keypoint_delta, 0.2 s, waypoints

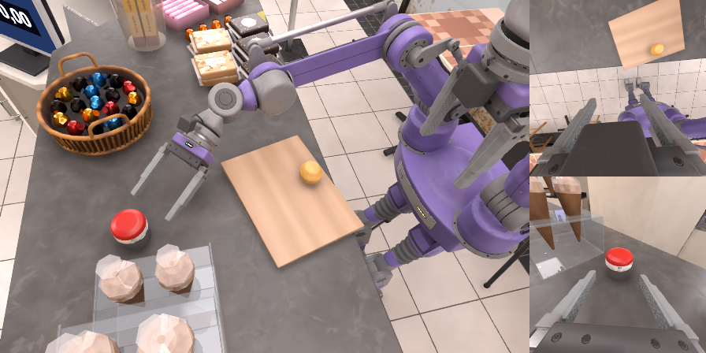R -181 569 333, -53 39 -75, -81 0 58, 80. L 260 337 287, 0 100 0, -22 0 98, 80. Camera 616, 4 82 58, 100 -5 0

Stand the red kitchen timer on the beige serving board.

R485514481 L500500500
